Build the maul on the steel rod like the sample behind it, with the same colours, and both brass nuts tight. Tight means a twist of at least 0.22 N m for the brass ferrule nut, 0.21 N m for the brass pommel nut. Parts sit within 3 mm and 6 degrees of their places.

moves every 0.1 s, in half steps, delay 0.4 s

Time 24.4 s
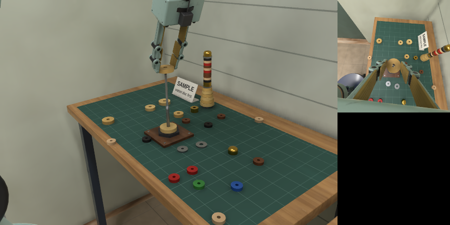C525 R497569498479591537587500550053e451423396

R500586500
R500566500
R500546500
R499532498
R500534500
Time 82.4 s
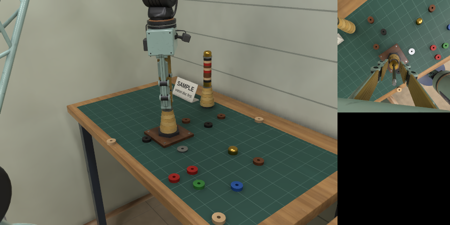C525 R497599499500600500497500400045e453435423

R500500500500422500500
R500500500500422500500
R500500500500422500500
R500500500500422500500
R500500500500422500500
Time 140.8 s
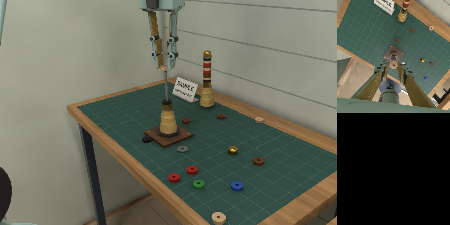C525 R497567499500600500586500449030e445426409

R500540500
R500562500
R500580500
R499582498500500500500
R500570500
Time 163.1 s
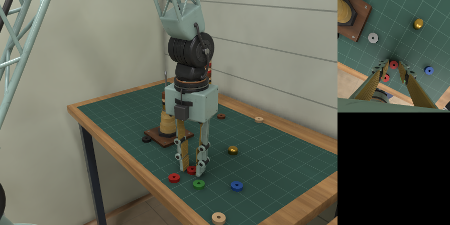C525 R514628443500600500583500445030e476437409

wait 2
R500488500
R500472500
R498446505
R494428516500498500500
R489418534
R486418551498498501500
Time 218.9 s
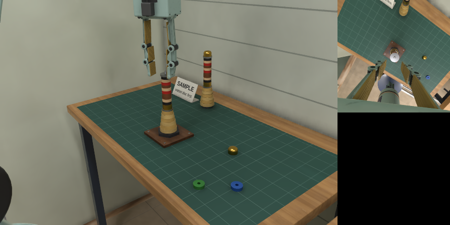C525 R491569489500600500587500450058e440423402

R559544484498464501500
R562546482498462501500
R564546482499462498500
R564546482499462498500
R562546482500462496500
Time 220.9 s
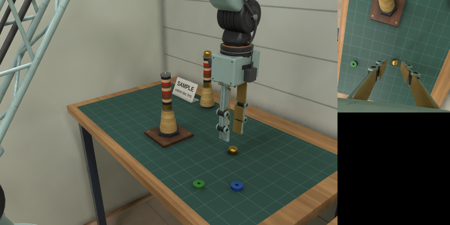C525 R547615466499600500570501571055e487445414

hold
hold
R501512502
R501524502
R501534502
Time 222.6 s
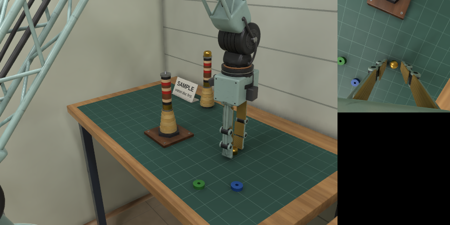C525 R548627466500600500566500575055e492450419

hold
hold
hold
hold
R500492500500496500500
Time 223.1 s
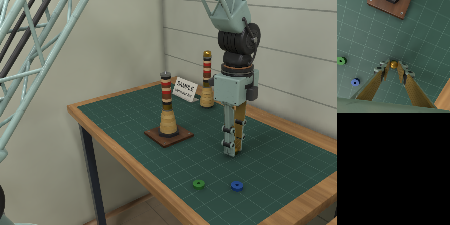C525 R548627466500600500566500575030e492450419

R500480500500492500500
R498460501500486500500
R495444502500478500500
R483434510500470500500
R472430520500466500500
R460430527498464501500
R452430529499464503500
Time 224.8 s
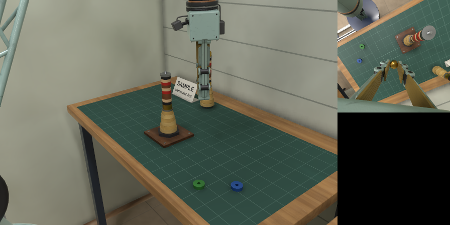C525 R522579483501600500488500599030e459430408

R444458537499464503500
R441476538499466503500
R442496537501470502500
R451506531502474504500
R466508522502482504500
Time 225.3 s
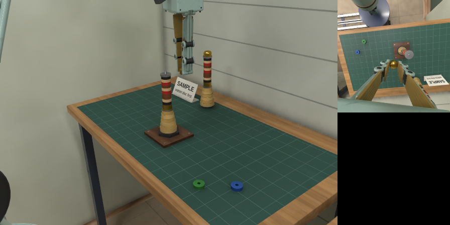C525 R509565491501600500458501591030e448426405

R480506514502490504500
R492502506
R496500502
hold
R500500500
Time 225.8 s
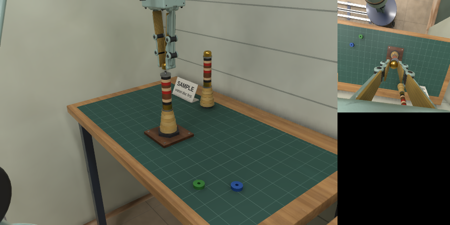C525 R497565499500600500439501580030e444426409

hold
R503504501
R503508501
R500510500
R500510500
R500510500
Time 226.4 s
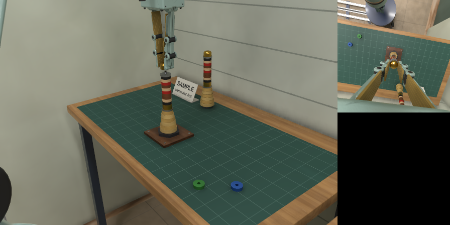C525 R497566499500600500440500580030e445426409

R500510500
hold
hold
R500502500500534500500
R500502500500568500500
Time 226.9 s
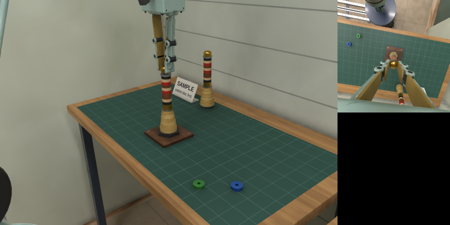C525 R497568499500600500440500580030e445427410

R500504500500580500500
R500504500500580500500
R500504500500580500500
R500504500500580500500
R500504500500580500500
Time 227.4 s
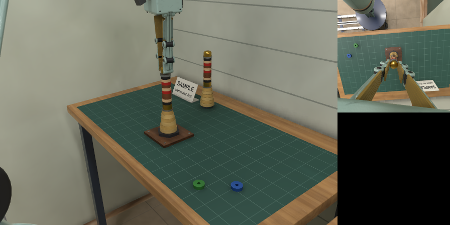C525 R497568499500600500476500597030e445427410

R500504500500580500500
R500504500500580500500
R500504500500580500500
R500504500500580500500
R500502500500580500500
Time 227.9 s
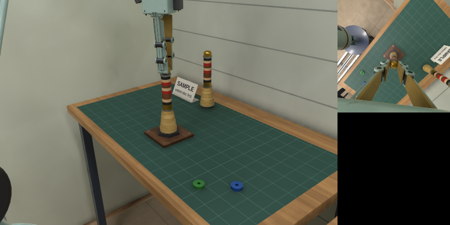C525 R497568499500600500557500582030e445427410

R500502500500582500500
R500504500500580500500
R500504500500578500500
R500504500500580500500
R500504500500580500500
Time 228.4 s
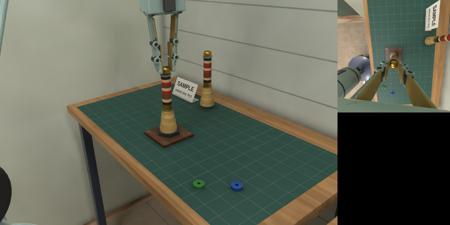C525 R497569499500600500598500519030e445427410

R500504500500580500500
R500502500500580500500
R500502500500580500500
R500504500500580500500
R500504500500580500500
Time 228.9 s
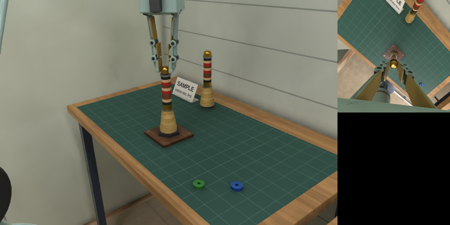C525 R497569499500600500588500452030e445427410

R500504500500578500500
R500504500500578500500
R500502500500580500500
R500502500500580500500
R500504500500580500500
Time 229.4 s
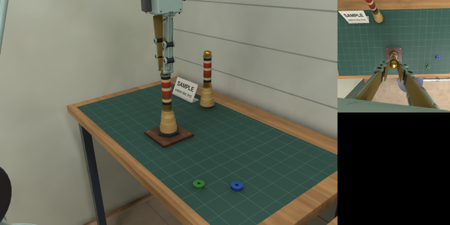C525 R497569499500600500530500405030e445427410

R500504500500580500500
R500504500500580500500
R500504500500580500500
R500502500500580500500
R500502500500580500500
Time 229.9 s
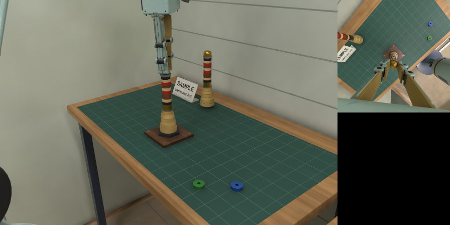C525 R497569499500600500455500411030e445427410

R500504500500578500500
R500502500500580500500
R500502500500580500500
R500500500500566500500
R500500500500534500500
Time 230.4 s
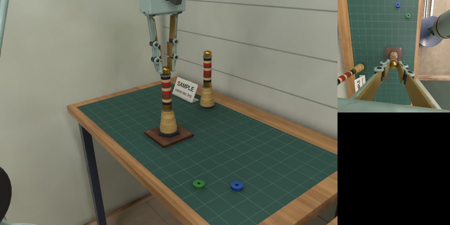C525 R497569499500600500403500475030e445427410

R500500500500510500500
hold
hold
R500500500500500500513
hold
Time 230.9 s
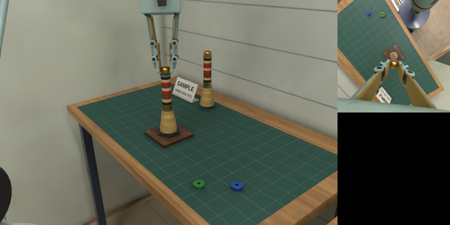C525 R497569499500600500401500513030e445427410

hold
hold
hold
hold
R500502500500486500500
R500502500500456500500
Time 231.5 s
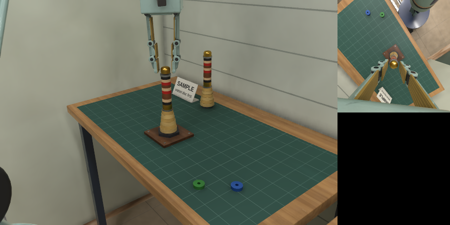C525 R497569499500600500401500514043e445427410

R500500500500430500500
R500498500500420500500
R500500500500420500500
R500500500500420500500
R500500500500420500500
R500500500500420500500
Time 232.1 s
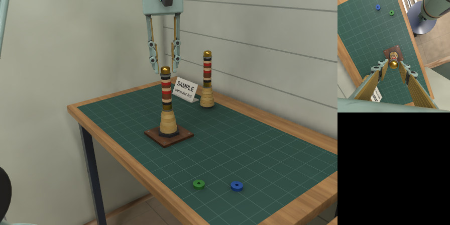C525 R497569499500600500403500475043e445427410

R500500500500420500500
R500500500500422500500
R500500500500422500500
R500500500500420500500
R500500500500420500500
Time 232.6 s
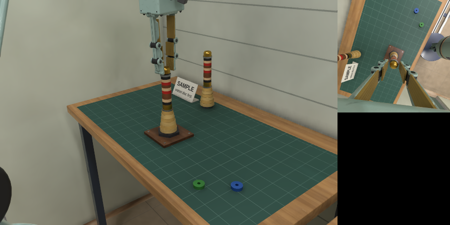C525 R497569499500600500455500411043e445427410

R500500500500420500500
R500500500500420500500
R500500500500422500500
R500500500500422500500
R500500500500420500500
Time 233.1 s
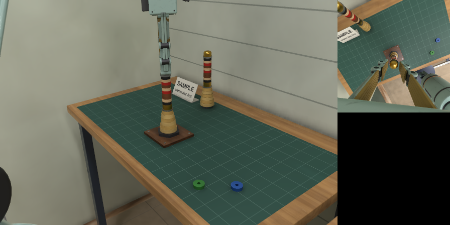C525 R497569499500600500522500402043e445427410

R500500500500420500500
R500500500500420500500
R500500500500420500500
R500500500500420500500
R500500500500422500500
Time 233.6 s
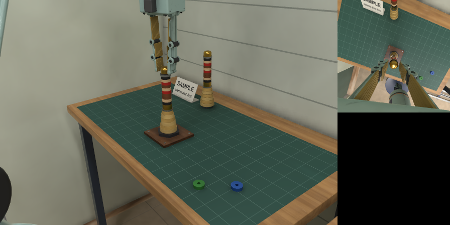C525 R497569499500600500584500445043e445427410

R500500500500422500500
R500500500500420500500
R500500500500420500500
R500500500500420500500
R500500500500420500500
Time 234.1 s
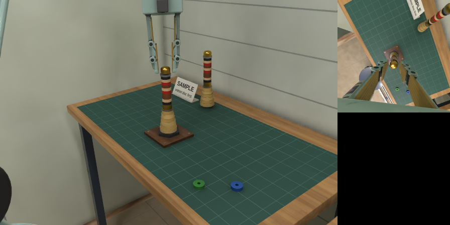C525 R497569499500600500597500526043e445427410

R500500500500422500500
R500500500500422500500
R500500500500420500500
R500500500500420500500
R500500500500420500500
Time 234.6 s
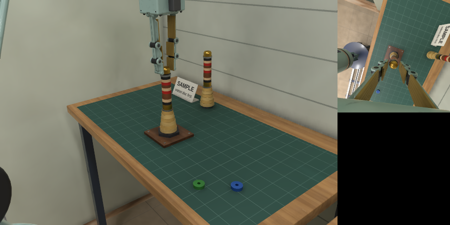C525 R497569499500600500557500582043e445427410

R500500500500422500500
R500500500500422500500
R500500500502420499500
R500500500500442500500
R499498498500476500500
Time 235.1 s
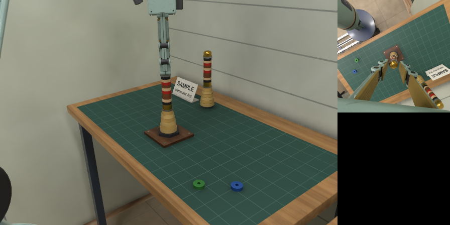C525 R497569499500600500477500597043e445427410

R500500500
R499500498500500500475
hold
R500500500
hold
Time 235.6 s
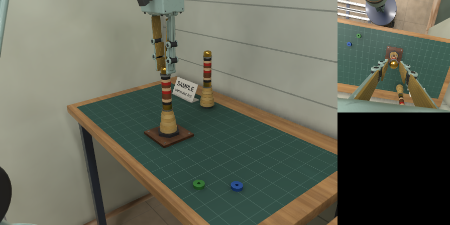C525 R497569499500600500439500579043e445427410

hold
R500500500500522500500
R500500500500556500500
R500500500500574500500
R500500500500578500500
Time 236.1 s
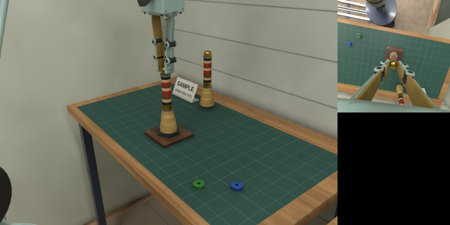C525 R497569499500600500439500579030e445427410

R500500500500580500500
R500500500500580500500
R500500500500580500500
R500500500500580500500
R500500500500580500500
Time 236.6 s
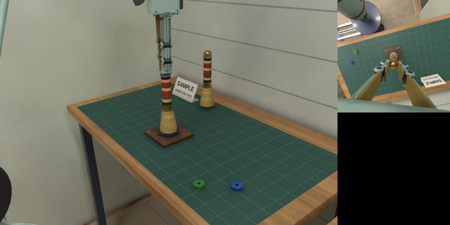C525 R497569499500600500493500600030e445427410

R500500500500580500500
R500500500500580500500
R500500500500578500500
R500500500500580500500
R500500500500580500500
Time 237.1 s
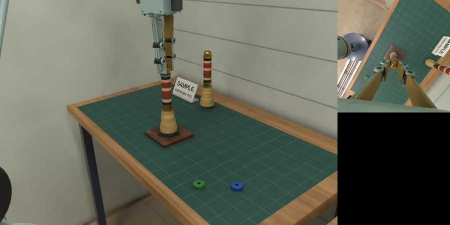C525 R497569499500600500565500576030e445427410

R500500500500580500500
R500500500500580500500
R500500500500578500500
R500500500500580500500
R500500500500580500500
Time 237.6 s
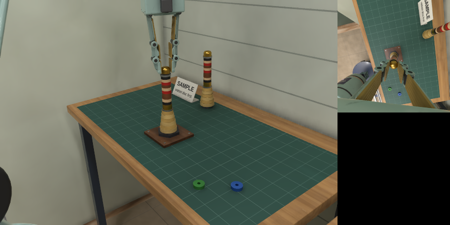C525 R497569499500600500600500510030e445427410

R500500500500580500500
R500500500500580500500
R500500500500580500500
R500500500500578500500
R500500500500578500500
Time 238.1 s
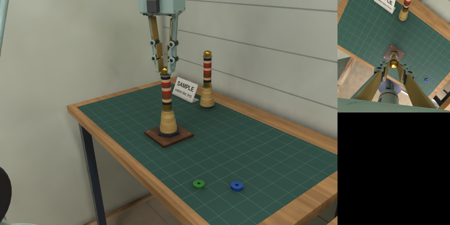C525 R497569499500600500578500438030e445427410

R500500500500580500500
R500500500500580500500
R500500500500580500500
R500500500500580500500
R500500500500580500500
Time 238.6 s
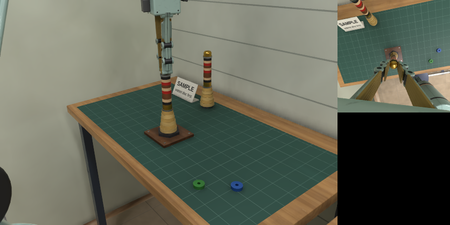C525 R497569499500600500513500401030e445427410

R500500500500580500500
R500500500500578500500
R500500500500580500500
R500500500500580500500
R500500500500580500500
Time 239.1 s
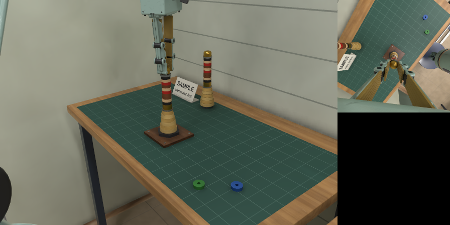C525 R497569499500600500440500420030e445427410

R500500500500580500500
R500500500500576500500
R500500500500548500500
R500500500500516500500
hold
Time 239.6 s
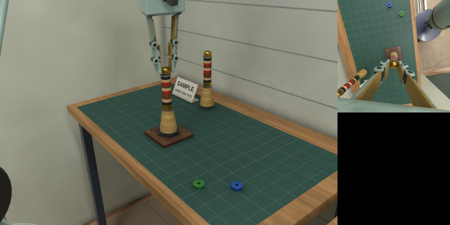C525 R497569499500600500401500484030e445427410

hold
R500500500500500500513
hold
hold
hold
hold
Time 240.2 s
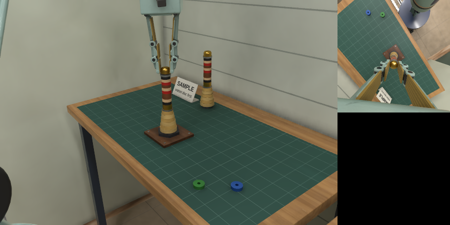C525 R497569499500600500401500513030e445427410

hold
R500500500500484500500
R500500500500452500500
R500500500500430500500
R500500500500422500500
R500500500500420500500
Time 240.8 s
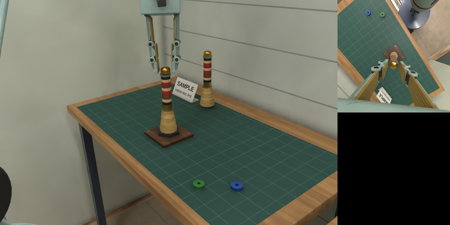C525 R497569499500600500401500511043e445427410

R500500500500420500500
R500500500500420500500
R500500500500420500500
R500500500500420500500
R500500500500420500500
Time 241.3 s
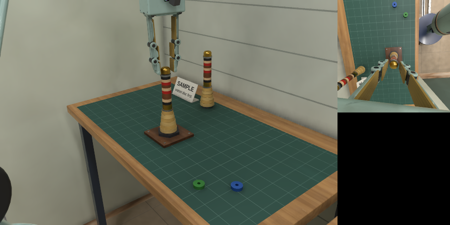C525 R497569499500600500420500440043e445427410

R500500500500422500500
R500500500500422500500
R500500500500420500500
R500500500500420500500
R500500500500420500500
